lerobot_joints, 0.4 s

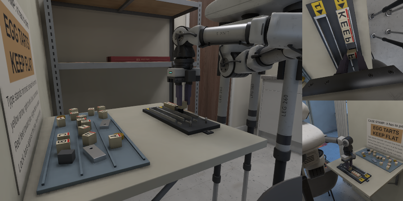R joints -75 99 73 144 71 93 20, 516 7 60, 0 0 -100, -100 0 0, 25. Torso joints 588. Base. Camera 913 515 194, -45 -87 -20, -88 47 -2
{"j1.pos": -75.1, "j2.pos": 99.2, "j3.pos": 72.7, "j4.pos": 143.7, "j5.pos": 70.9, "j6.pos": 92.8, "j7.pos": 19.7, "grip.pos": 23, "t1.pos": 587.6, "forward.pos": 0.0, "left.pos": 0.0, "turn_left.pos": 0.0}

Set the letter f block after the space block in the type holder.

{"j1.pos": -75.0, "j2.pos": 98.6, "j3.pos": 74.6, "j4.pos": 144.3, "j5.pos": 72.8, "j6.pos": 92.0, "j7.pos": 19.3, "grip.pos": 14, "t1.pos": 587.6, "forward.pos": 0.0, "left.pos": -0.2, "turn_left.pos": 0.0}
